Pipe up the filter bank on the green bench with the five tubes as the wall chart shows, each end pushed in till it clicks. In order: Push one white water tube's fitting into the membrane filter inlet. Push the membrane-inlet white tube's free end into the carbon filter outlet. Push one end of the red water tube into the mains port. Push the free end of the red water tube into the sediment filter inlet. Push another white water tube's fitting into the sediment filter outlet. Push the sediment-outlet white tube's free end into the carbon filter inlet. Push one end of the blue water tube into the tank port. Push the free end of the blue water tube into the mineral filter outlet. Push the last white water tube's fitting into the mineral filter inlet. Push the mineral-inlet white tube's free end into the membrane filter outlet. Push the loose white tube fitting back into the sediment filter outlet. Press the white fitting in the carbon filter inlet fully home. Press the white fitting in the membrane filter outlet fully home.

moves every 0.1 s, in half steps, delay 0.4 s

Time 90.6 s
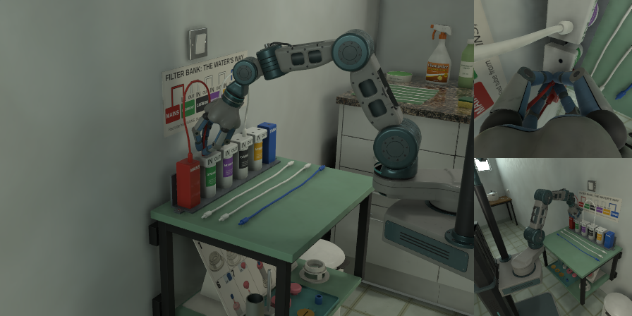C519 R472632657454588512532528409008t500487657i512500657m500514658r485500657e568556627

Rt500501500i501500500m500501500r499500500
Rm500499500r501500500
hold
R503496499i501500501
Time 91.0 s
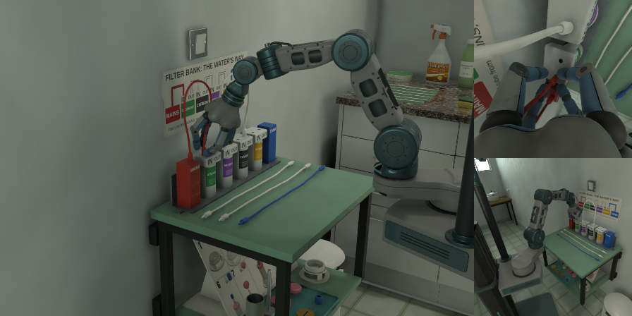C519 R472632657454588512531528409032t500474658i524500657m500525658r475500658e568556627

R508488495
R522476490
R544468484e541480473
R561470476493508500500i499500500
R567478465478524501500
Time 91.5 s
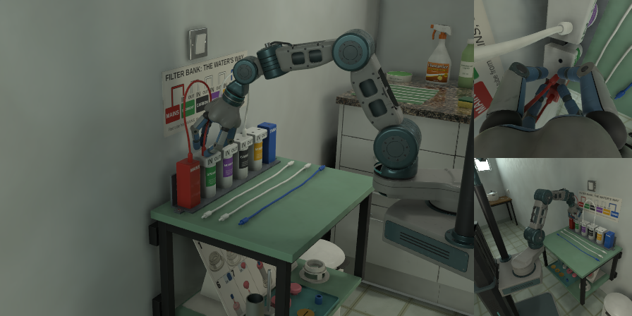C519 R473631657454588512531528409032t500475658i525500657m500525658r475500658e569556627

R556494468465538500500
R534514474456548499500
R519528479453554497500
R514530480451554496500
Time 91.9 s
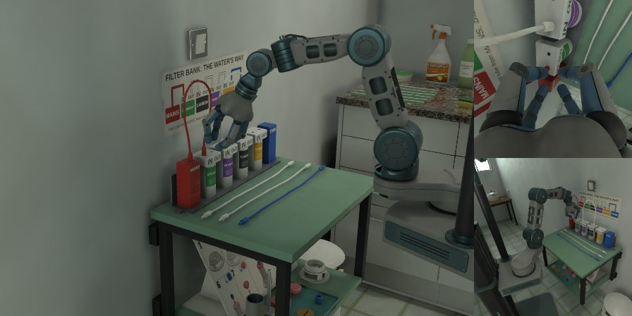C519 R483625653454588510527525407031t500475658i525500658m500525658r475500658e577552622

R517530480449554495500
R517530480451556492500
R515530479451554489500
R515528479452554487500
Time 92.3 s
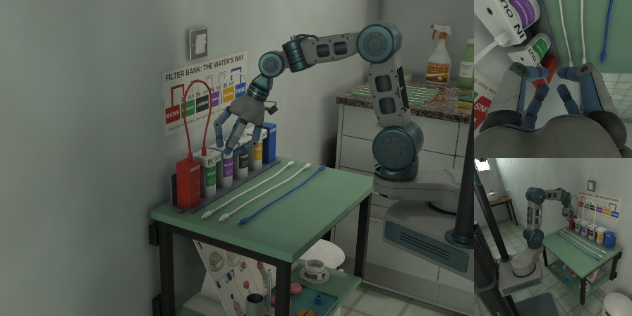C519 R490629647456590498490493401031t500475658i525500658m500525658r475500658e583550622

R516530481453554486500
R516530481452554483500
R516528481455550482500
R515526483459546483500
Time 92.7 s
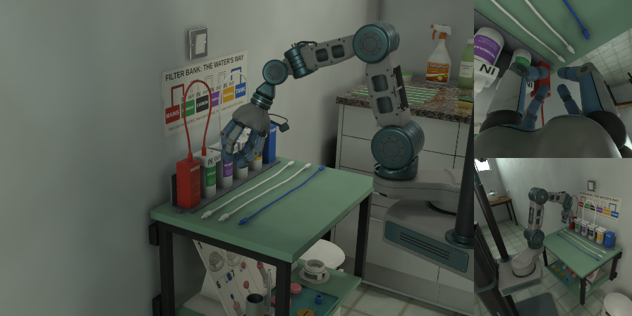C519 R494635641457589483451462422031t500475658i525500658m500525658r475500658e582551625

R512522484465538484500
R509516489475528487500
R505510496485518491500
hold
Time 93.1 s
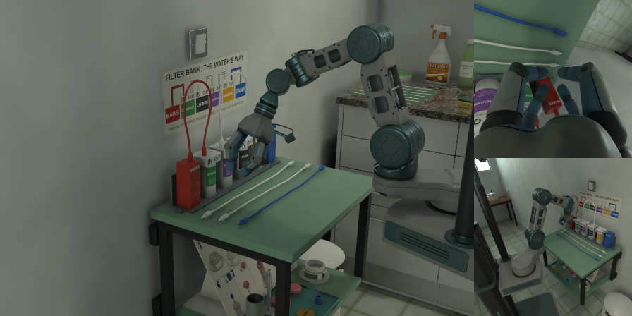C519 R497641637459586470422450463031t500475658i525500658m500525658r475500658e580552630

hold
hold
R496516495t500506500i494500500m500495500r506500500
R490534489499500502500
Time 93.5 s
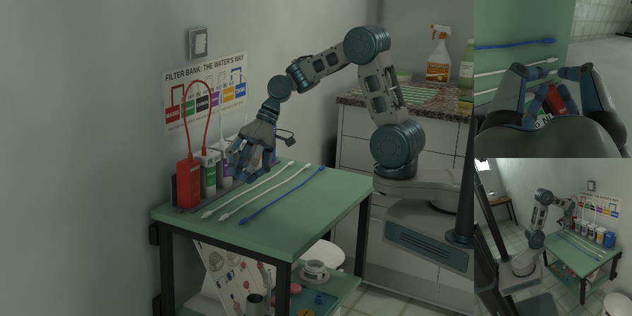C519 R499644635460584464413453488031t500475658i525500658m500525658r475500658e578554633

R482556483t500506500i494500500m500495500r506500500
R479568481500502500500t500505500i494500500m500495500r506500500
R475568476t500504500m500495500
R475562476500502500500t500507497i490500495m500490496r510500495
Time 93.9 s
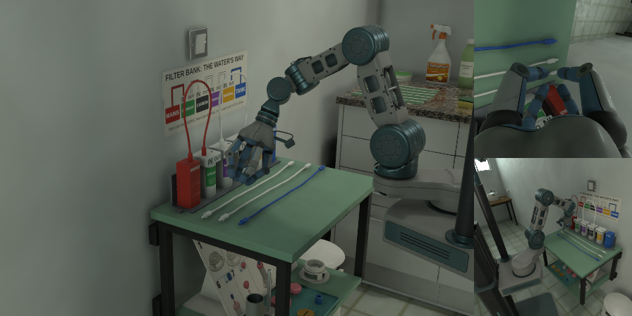C519 R498647634460584463413453487027t500477658i523500658m500523658r477500658e577554633

R479548481t500501500i499500500m500497500r501500500
R482532483i501500500
R479516473503500499500t500498501r497500502
R473506463505500496500
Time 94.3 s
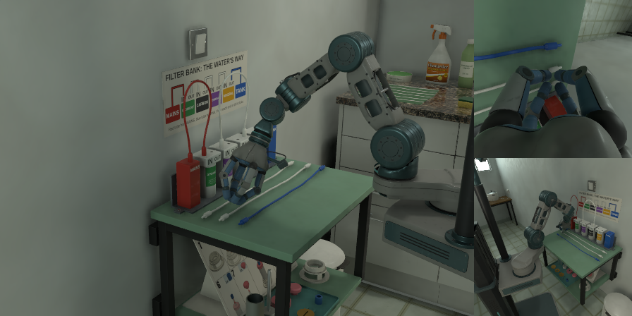C519 R493661629460584463413453488015t500484658i516500658m500518658r484500658e569559635

R471502455505502496500
R470500452503502495500r499500500
R468500453504502493500
R468500456507502492500
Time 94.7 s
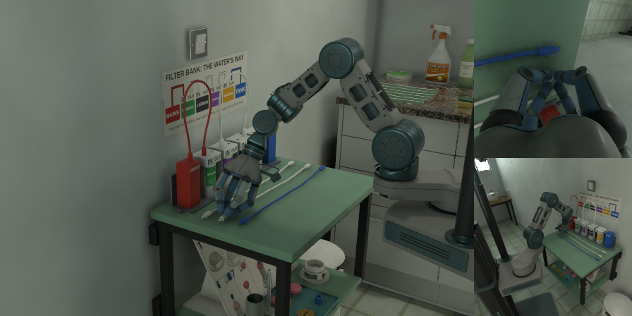C519 R488667624460584464412454488012t500484657i515500657m500515657r485500657e563563634

R468502453511500490500
R469504454513502487500
R469512454509502489500
R471518455
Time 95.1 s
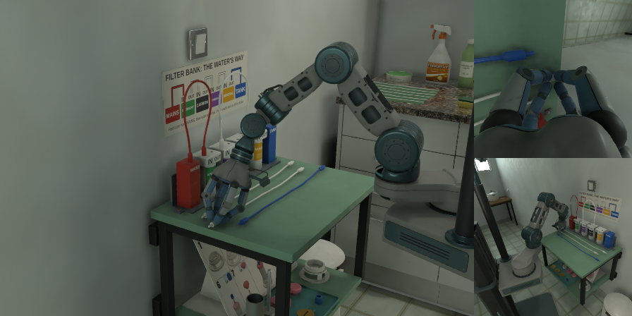C519 R481667614464587467410458488012t500484657i516500657m500516658r484500657e558564627

R472524460504500498500
R475528464
R478528466
R482524475
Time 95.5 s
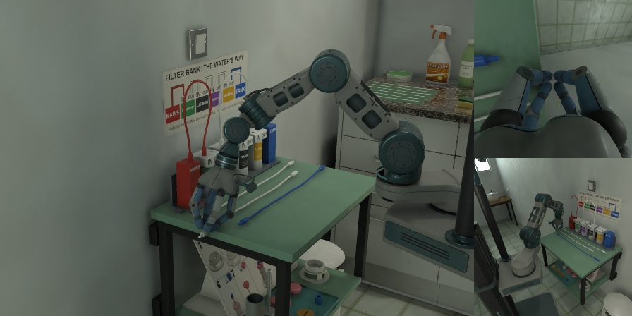C519 R475669604471592473407467486012t500484657i516500657m500516658r484500657e553568618

R491514488
R499506495500500500500
hold
hold
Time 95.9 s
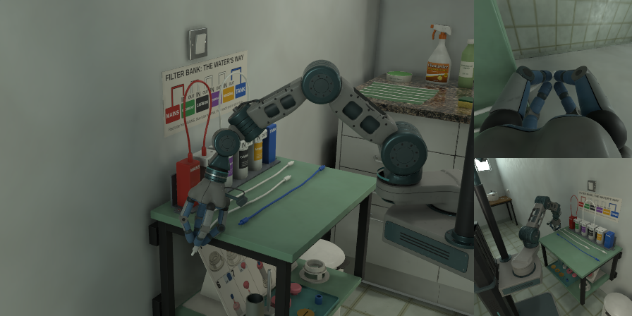C519 R470675597472593475406468486012t500484657i516500657m500516658r484500657e547574613

hold
Rt500496500i504500500m500504500r496500500
Rt500491500i509500500m500510500r491500500
Rt500491500m500509500
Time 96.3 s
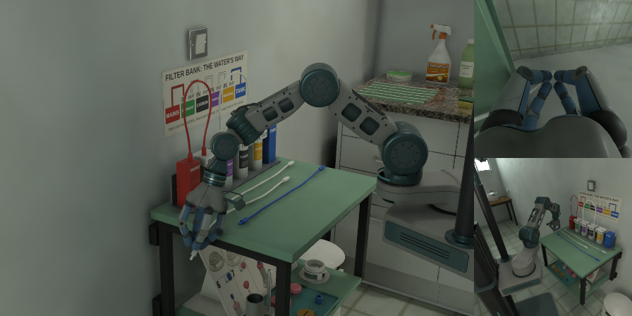C519 R469676595472593475406468486012t500484657i516500657m500516658r484500657e546575612

hold
hold
hold
hold
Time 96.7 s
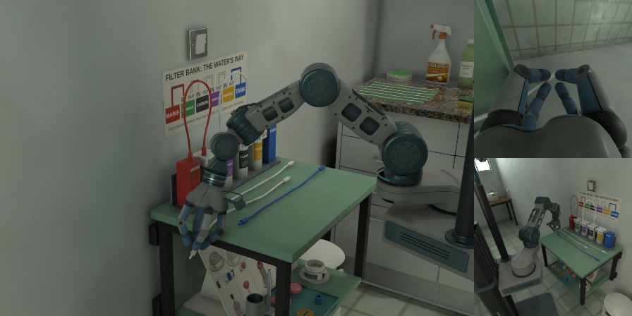C519 R469676595472593475406468486023t500479657i521500657m500521658r479500657e546575612

hold
hold
R498502499503498499500
R496506495503496499500
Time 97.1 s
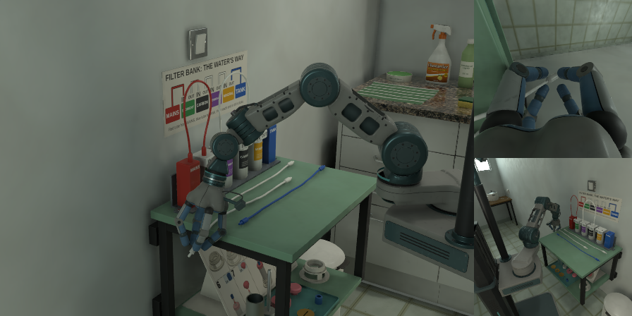C519 R469676595472593475406468486031t500475657i525500657m500525658r475500657e546575612

R495510492503494499500
R497510493503494499500
R498506496
hold
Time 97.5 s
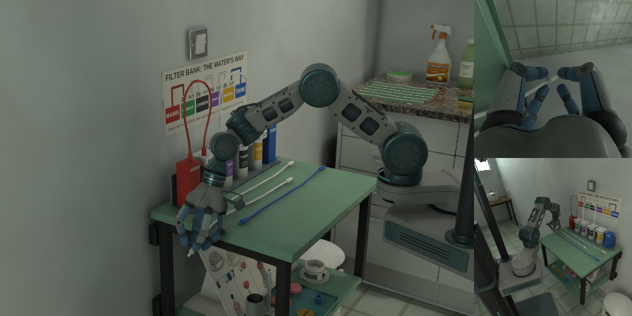C519 R469677595473593476406468484031t500475657i525500657m500525658r475500657e546575612

hold
hold
hold
hold
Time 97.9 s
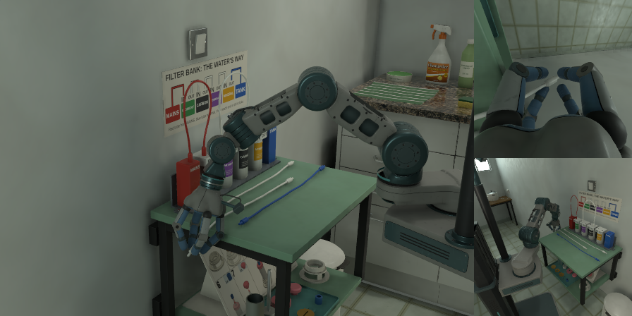C519 R468678594474594476407469481031t500475657i525500657m500525658r475500657e544577611

hold
hold
hold
hold
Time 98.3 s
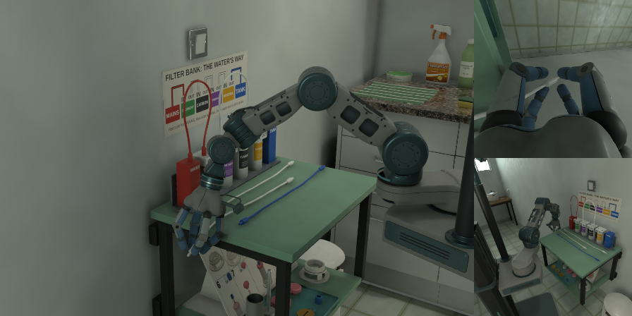C519 R468678594474593476407469481031t500475657i525500657m500525658r475500657e544577611

hold
hold
hold
hold
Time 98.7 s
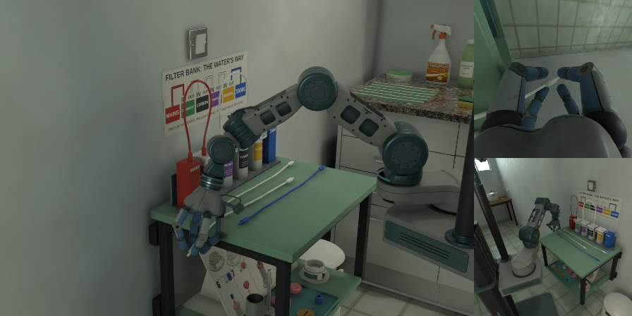C519 R468678594474593476407469481031t500475657i525500657m500525658r475500657e544577611

hold
hold
hold
hold
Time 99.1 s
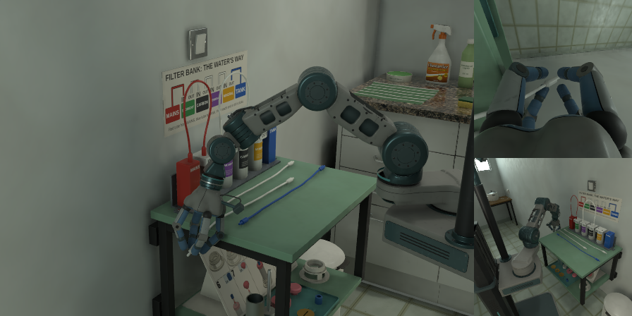C519 R468678594474593476407469481031t500475657i525500657m500525658r475500657e544577611

hold
hold
R499500502500504500500t500504500i495500500m500495500r505500500
R497500505497508501500
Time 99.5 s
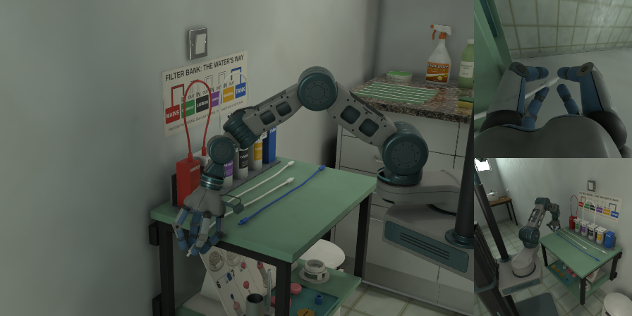C519 R468678594474593476407469481031t500475657i525500657m500525658r475500657e544577611

R498500503497506501500t500505500i495500500m500495500r505500500
R501500503t500505500i495500500m500494500r505500500
Rt500505500i495500500m500494500r505500500
Rt500499500i495500500m500494500r500500499
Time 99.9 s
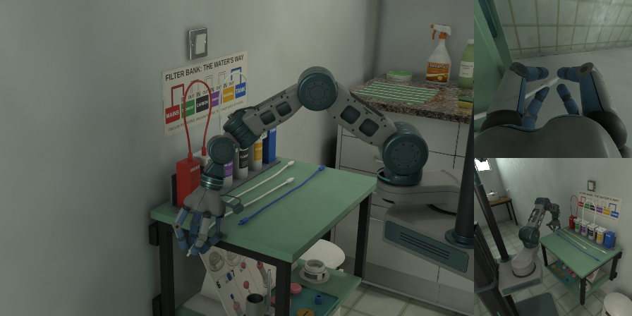C519 R468678594473593476406469483027t500477657i523500657m500523658r477500657e544577611

Ri495500500m500494500r499500500
Ri495500500m500494499
Ri495500500m500494500
Rt500506498i492500496m500492496r509500496
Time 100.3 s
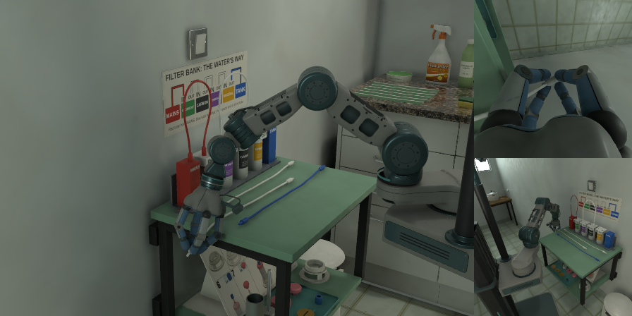C519 R468678595473593476406469485016t500481658i517500657m500516658r481500658e545577611

Rt500516492i479500486m500479486r524500487
Rt500521489i473500480m500472479r531500481
Rm500474481r528500483
Rm500475482
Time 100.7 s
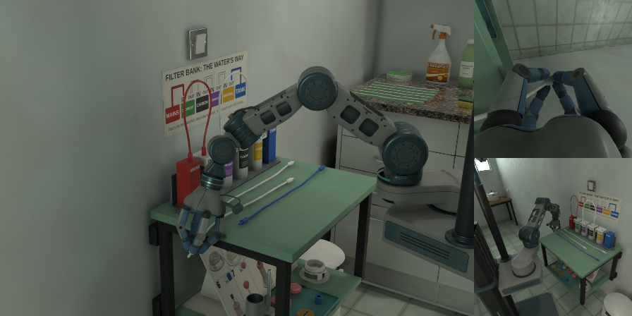C519 R468678595473593476406469485014t500478658i513500658m500511658r479500658e545577611

Ri476500483
hold
R500496500
R502480501504496500500
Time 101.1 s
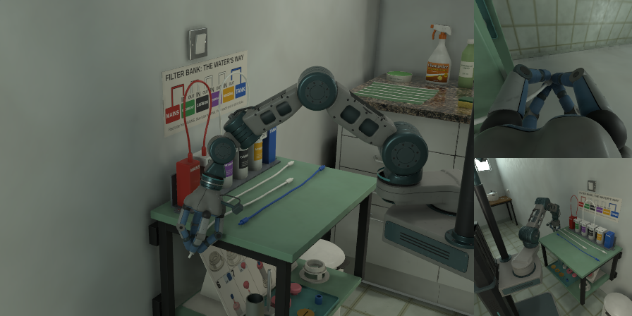C519 R468678595473593476406469485008t500481656i510500656m500508656r483500656e545577611

R502460504511490504500e518478481
R505438503519480507500
R507422504525474508500t500520489i474500481m500473480r528499482
R513420510532470509500t500522487i471500478m500470477r531499479
R517428510538468511500t500525485i468500474m500467473r535499475
R520438510541468510500t500526484i466500472m500466471r536499473
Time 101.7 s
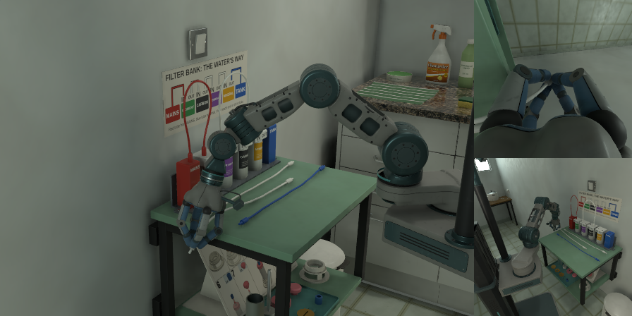C519 R468674595472594478407468481008t500481656i510500656m500508656r483500656e547575609

R521446512541468510500r536499473
R521450515542468508500r536499473
R522450513543470507500
R521450512544470505500
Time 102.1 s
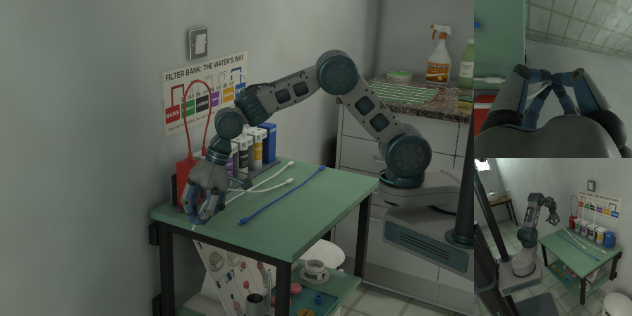C519 R470658597468594493417468454007t500482656i509500655m500508656r484500656e556565603

R522450513545470503500
R522450513546472502500
R521450515545472499500
R520450514546472497500
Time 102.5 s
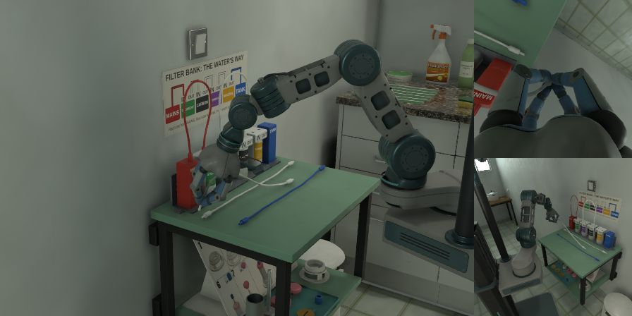C519 R475646601461591512433481428007t500482656i509500655m500508656r484500656e566558596

R520450521545474494500
R523454544541476490500
R522458573533480484500
R520472600514488480500e508490537
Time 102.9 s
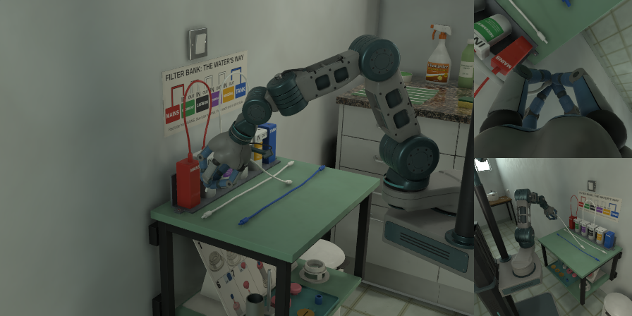C519 R479635604454583531452506413007t500482656i509500655m500508656r484500656e574554591

R514486613497494477500e499494553
R509496617488498477500
R505500617487500478500
R496504609490500485500t500523486i469500476m500469475r533500476
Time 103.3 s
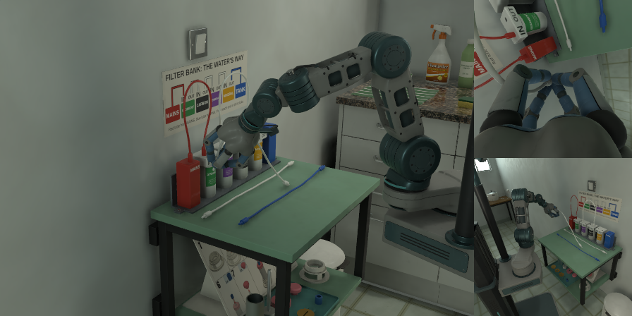C519 R484625614453576545470535411007t500482656i509500655m500508656r484500656e579552591

R488510595493500491500t500518490i475500483m500475482r527500483
R483512571i476500483
R485510549
R492506525500500500500
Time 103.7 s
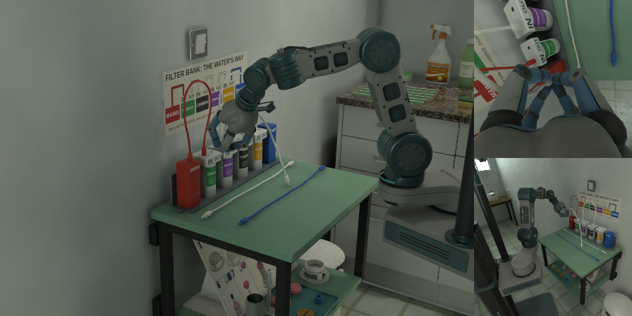C519 R486624639465585540478534409007t500482656i509500655m500508656r484500656e576552604

hold
hold
hold
hold
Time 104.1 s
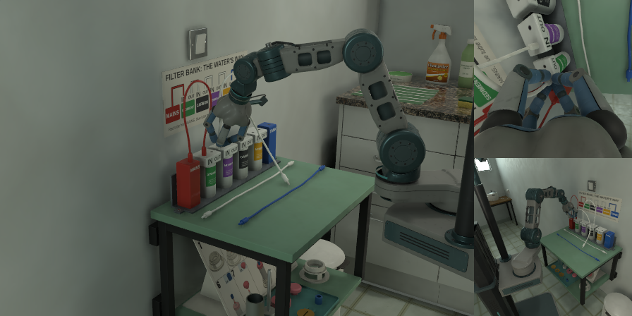C519 R483626655469587537480532408007t500482656i510500655m500508656r484500656e570554613

hold
hold
hold
R491502511
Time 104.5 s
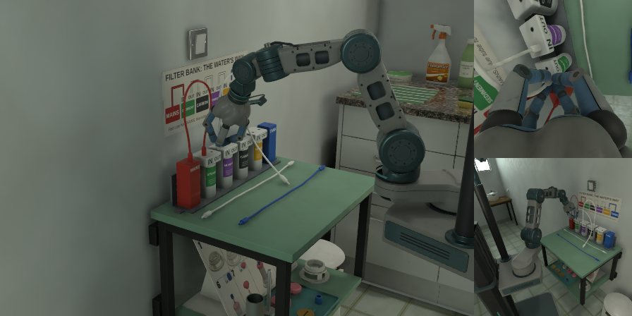C519 R483626656469587537480532408007t500482656i510500655m500508656r484500656e570555614

R481504524
R474508531
R474510531498498499500
R483514520
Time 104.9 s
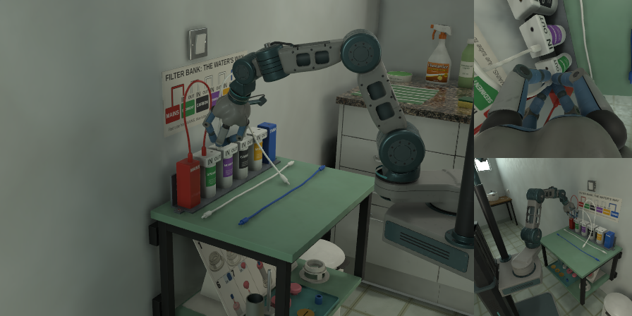C519 R483626656469587537480532408007t500482656i510500655m500508656r484500656e570555614

R494516510499500502500t500521488i472500479m500472478r530500479
R498514503t500523486i469500476m500468475r534500476
R499516502t500526484i466500472m500465471r537500472
R502518501
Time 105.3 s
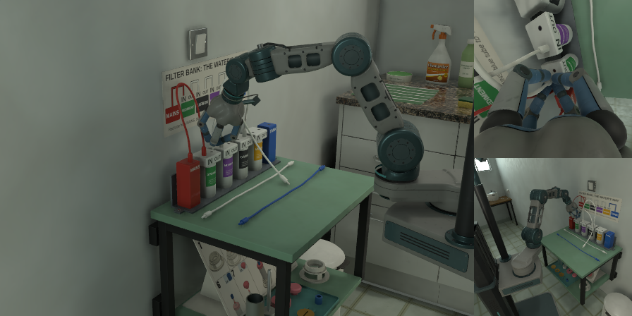C519 R478628662469588537481532407007t500482656i510500655m500508656r484500656e565558618

R503518499
hold
R498514499
hold
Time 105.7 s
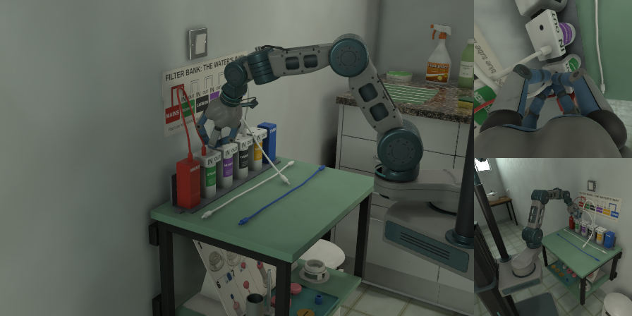C519 R477631663468588536480531407007t500482656i509500655m500508656r484500656e564558619

hold
R498518499500500496500
R498524499499500495500
R498528499
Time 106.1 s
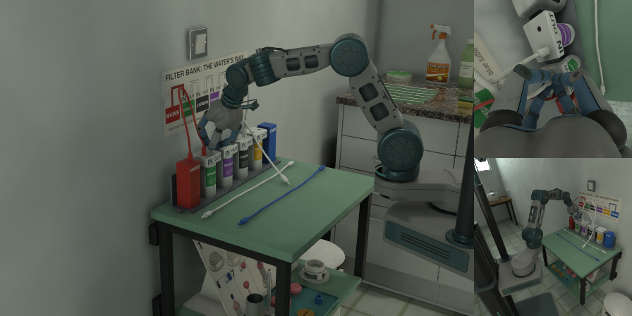C519 R478632663468587536480531407007t500482656i509500655m500508656r484500656e564558619

R500528500499500495500
R498532499497500493500
R497532501495498492500
R499532502493498491500
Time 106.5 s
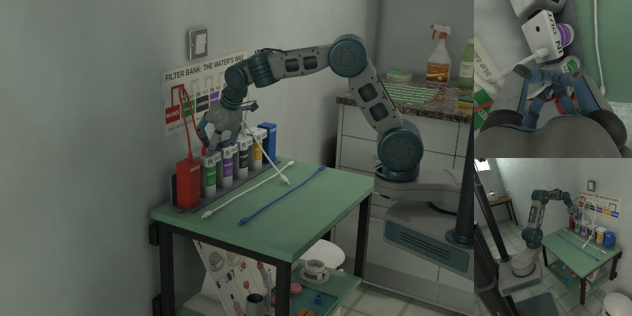C519 R478633663469588537480531407007t500482656i509500655m500508656r484500656e564558619

R498524499493500491500
hold
R498526499
hold
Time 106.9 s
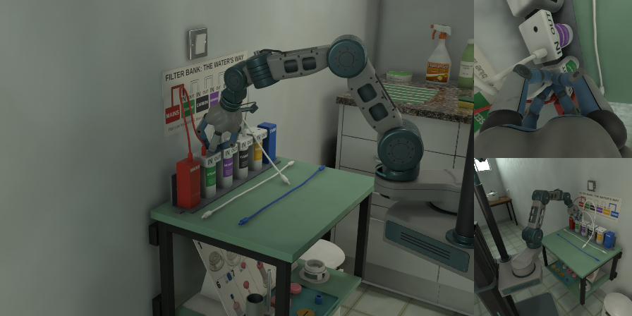C519 R478634663469589535480530407007t500482656i509500655m500508656r484500656e563559620

hold
R497528501490498489500
R497532501486498485500
R497532501489500487500
R498530499495500492500
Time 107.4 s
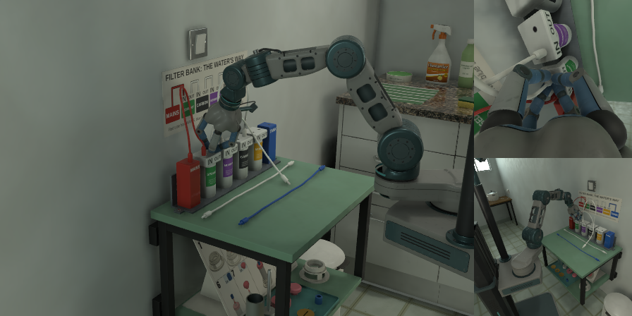C519 R478634663471589534480529406007t500482656i509500655m500508656r484500656e562560621

R500514500503500499500
R501498498508500502500
R501494498506500501500
Rt500523486i469500475m500468474r534500476
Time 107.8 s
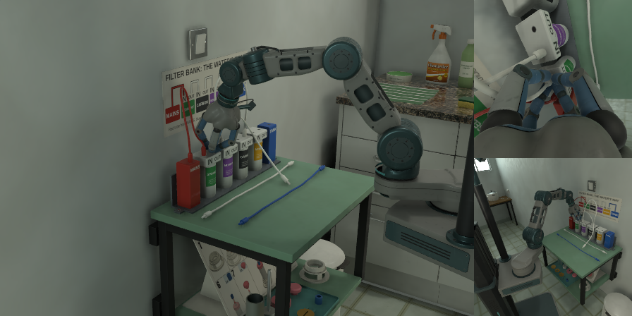C519 R478634663474592529482525405007t500482656i509500655m500508656r484500656e560561623

Rt500524485i468500474m500467473r535500474
Rt500525484i466500472m500466471r536500473
hold
hold
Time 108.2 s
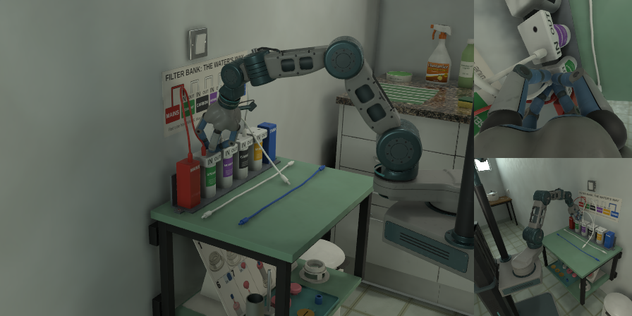C519 R478634663472590533481528406007t500482656i509500655m500508656r484500656e562560621

hold
hold
R500498500500500500500
hold
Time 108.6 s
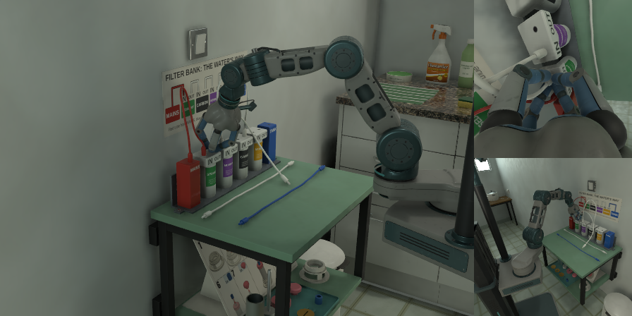C519 R478634663472591532481528406007t500482656i509500655m500508656r484500656e562560621

hold
hold
hold
Rt500523486i470500476m500469475r533500476
Rt500512494i486500490m500486489r518500489
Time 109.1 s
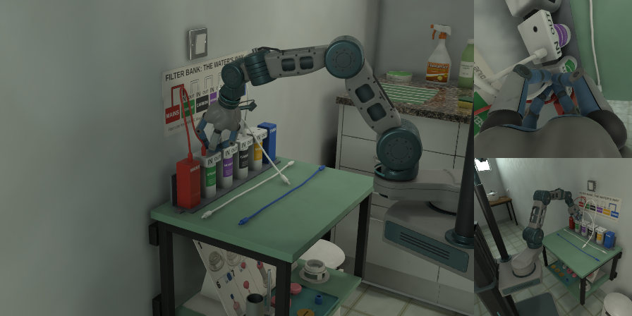C519 R478634663472590532481528406007t500482656i509500655m500508656r484500656e562560621

R500496500501500498500t500498500i508500500m500508500r499500499
Rt500493501i515500502m500517502r491500501
Rt500493501r490500501
R500500500t500494501r489500502
Ri506500502r489500503
Rm500504501r490500503
Ri505500502
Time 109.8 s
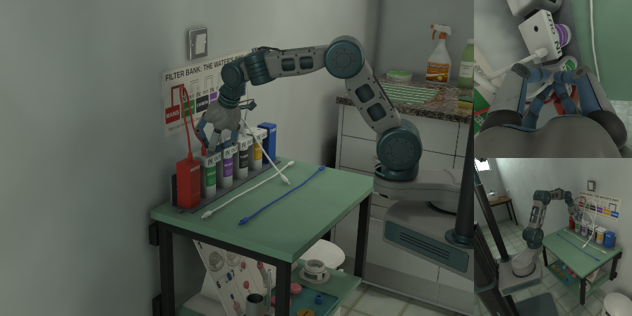C519 R478633663472590533482528406021t500477657i518500656m500517656r482500656e562560621

Rr492500502
R502502497i506500502m500504501
R504492493t500501500r494500502
R512482479i502500500
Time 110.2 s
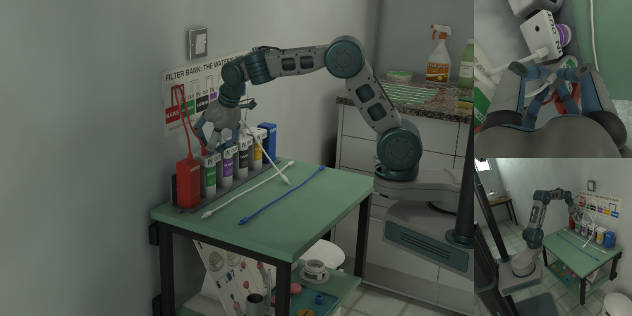C519 R477632663472590533482528406031t500473658i522500657m500523657r475500657e562560621

R520472458i499500499m500500501r496500501
R537472457497498493500t500501500i498500499m500498500r498500501
R562478474490496485500
R576496513484494476500t500501500r503500500
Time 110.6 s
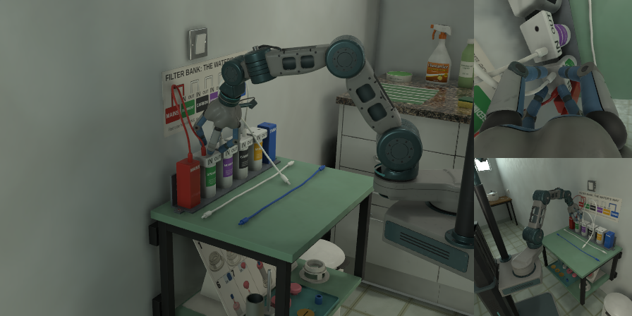C519 R478631662472590533481528406034t500473658i527500658m500527658r472500658e562559621

R580516557478492471500i499500500r505500499
R578532584473490468500
R580534592471490466500r503500499
R580534592471490466500
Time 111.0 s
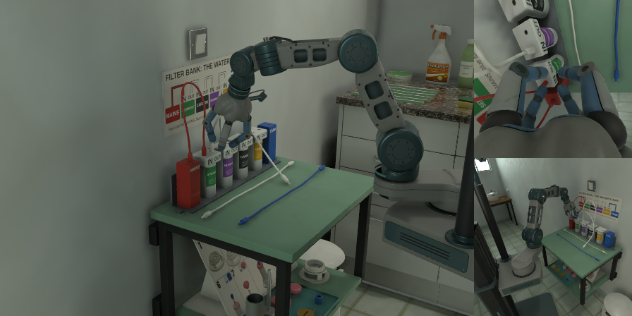C519 R488626656477593528485525404032t500475658i526500657m500526658r470500659e569555617

R580534592470490468500
R572532582472490472500
R557526564478492478500
R544520552482494483500
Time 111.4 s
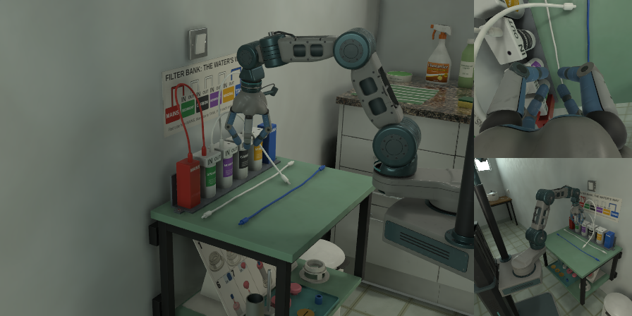C519 R505632672498600509496509401031t500475658i525500657m500525658r474500658e570556631

R536518545486496485500
R530514539488496488500e523540586
R522510525491496492500e530532571
R513502510e516518533
